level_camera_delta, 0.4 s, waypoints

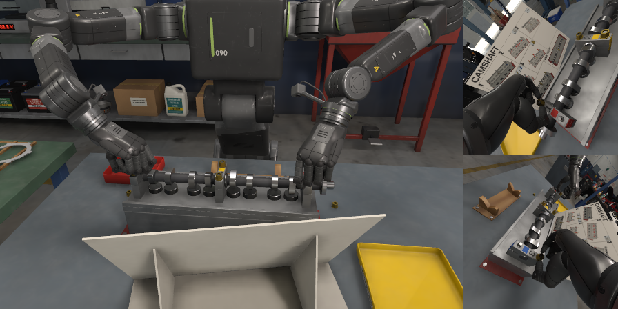R -234 421 639, 0 100 0, 99 0 -13, 10, tips 17 29 106, 18 64 108, 7 43 74, -10 40 66, -21 39 60. L 156 422 593, 0 100 1, 62 -1 79, 9, tips 18 -30 106, 18 -64 108, 6 -44 74, -10 -40 66, -22 -39 59. Base. Camera 582, -1 50 86, 100 2 0

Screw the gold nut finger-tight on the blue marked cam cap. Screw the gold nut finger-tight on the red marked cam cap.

R503501501501411501501t500500500i500500500m500500500r500500500l501500499 L502500500499410500500t500500500i500500500m500500500r500500500l500500500 B500500500
